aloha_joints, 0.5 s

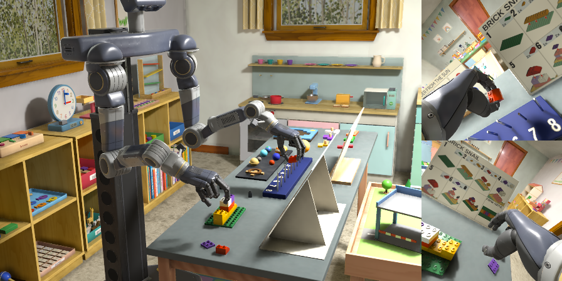R joints -3 4 20 102 37 -61 -32, 511 -198 858, 28 25 -93, 92 20 34, 46, tips 15 16 124, 24 77 125, 7 77 126, -10 41 65, -21 39 60. L joints 33 11 -26 103 3 -60 3, 544 271 875, 26 3 -96, -95 -15 -26, 26, tips 15 -26 124, 24 -67 125, 7 -67 125, -10 -43 56, -22 -42 51. Torso joints 590. Base. Camera 1317 -1365 1444, -56 79 -27, 82 57 -3
[0.573, 0.191, -0.445, 1.791, 0.053, -1.047, 0.058, 0.27, 0.015, -0.026, 0.124, 0.024, -0.067, 0.125, 0.007, -0.067, 0.125, -0.010, -0.043, 0.056, -0.022, -0.042, 0.051, -0.048, 0.061, 0.341, 1.785, 0.637, -1.065, -0.566, 0.47, 0.015, 0.016, 0.124, 0.024, 0.077, 0.125, 0.007, 0.077, 0.126, -0.010, 0.041, 0.065, -0.021, 0.039, 0.060, 0.590, 0.000, 0.000, 0.000]

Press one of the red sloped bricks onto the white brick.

[0.290, 0.199, -0.572, 1.841, -0.234, -1.218, 0.509, 0.12, 0.017, -0.047, 0.117, 0.023, -0.056, 0.122, 0.006, -0.056, 0.121, -0.010, -0.043, 0.056, -0.021, -0.042, 0.051, 0.099, 0.251, 0.418, 1.635, 0.606, -1.097, -0.797, 0.48, 0.016, 0.016, 0.124, 0.023, 0.077, 0.125, 0.007, 0.077, 0.126, -0.010, 0.040, 0.066, -0.021, 0.039, 0.060, 0.590, 0.000, 0.000, 0.000]
